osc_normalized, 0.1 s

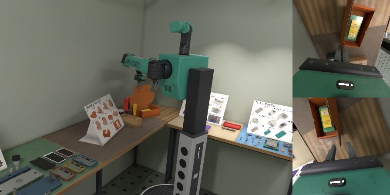R 672 -332 230, -2 35 -94, 100 1 -2, 36. L 665 -123 263, -1 0 -100, -100 -1 1, 2. Base. Camera -1085 1370 801, 71 -65 -26, -66 -75 7

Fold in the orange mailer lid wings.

[0.000, 0.000, 0.000, 0.000, 0.000, 0.000, 0.34, -0.043, 0.006, -0.007, 0.010, -0.202, -0.012, 0.99, 0.000, 0.000, 0.000]
